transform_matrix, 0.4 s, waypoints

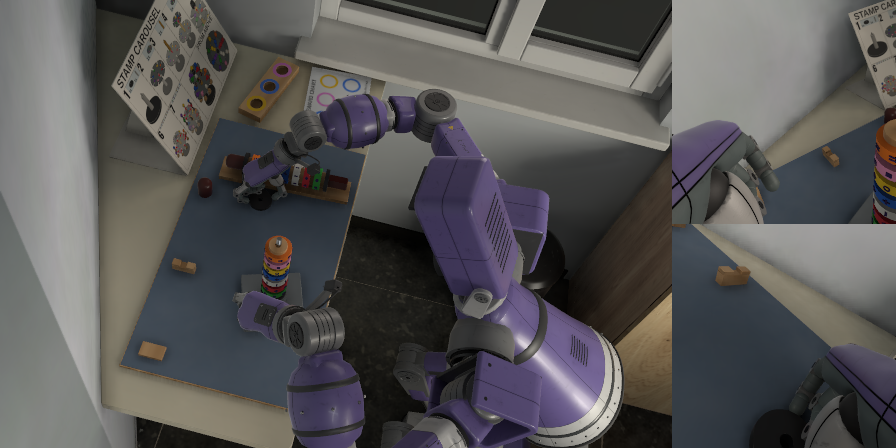R 604 -246 10, -6 13 -99, 91 42 0, 33, tips 15 13 110, 16 80 111, 6 44 74, -10 40 66. L 494 139 251, -4 -33 -94, -99 13 0, 38, tips 15 -11 114, 15 -83 115, 6 -44 74, -10 -40 66. Base. Camera 390 740 1539, 2 -54 -84, -97 -21 12
right matrix: -0.416 0.908 -0.058 0.604 0.899 0.420 0.128 -0.246 0.141 0.001 -0.990 0.010; gripper: 0.033; thumb: 0.015 0.013 0.110; index: 0.016 0.080 0.111; middle: 0.006 0.044 0.074; ring: -0.010 0.040 0.066
left matrix: -0.127 -0.991 -0.045 0.494 -0.933 0.134 -0.333 0.139 0.336 -0.001 -0.942 0.251; gripper: 0.038; thumb: 0.015 -0.011 0.114; index: 0.015 -0.083 0.115; middle: 0.006 -0.044 0.074; ring: -0.010 -0.040 0.066
base: 0.000 0.000 0.000

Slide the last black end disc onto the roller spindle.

right matrix: -0.416 0.908 -0.057 0.604 0.899 0.420 0.128 -0.246 0.141 0.002 -0.990 0.005; gripper: 0.016; thumb: 0.015 0.019 0.110; index: 0.016 0.073 0.109; middle: 0.006 0.043 0.071; ring: -0.010 0.040 0.063
left matrix: -0.127 -0.991 -0.045 0.494 -0.933 0.134 -0.333 0.139 0.336 0.000 -0.942 0.251; thumb: 0.015 -0.011 0.113
